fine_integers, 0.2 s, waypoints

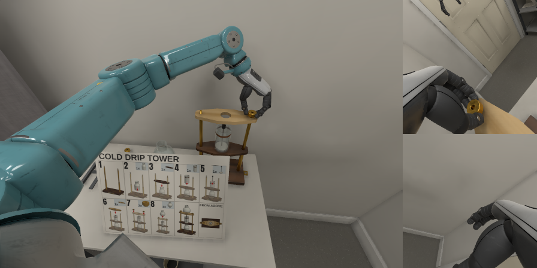R 611 -490 397, 0 0 -100, 100 -1 0, 86, tips 15 -4 124, 24 97 126, 6 97 125. L 611 153 339, 1 -1 -100, -27 96 -1, 19, tips 16 -30 124, 24 -65 125, 6 -63 125. Base. Head 33 42. Camera 138 46 652, 62 40 -67, 54 -84 0
61120,-48958,39706,22265,22151,-18,8559,1532,-355,12429,2372,9718,12556,627,9690,12532,61115,15290,33872,-4268,31059,-118,1883,1582,-3003,12378,2393,-6461,12495,573,-6312,12460,0,0,0,5737,7329

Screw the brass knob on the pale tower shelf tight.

61077,-48988,39717,22266,22150,-10,8619,1491,-441,12426,2366,9785,12548,623,9710,12532,61093,15288,33888,-4255,31063,-99,407,1434,-5684,11286,2083,-4958,11937,590,-5211,11982,3,2,-1,5717,7329
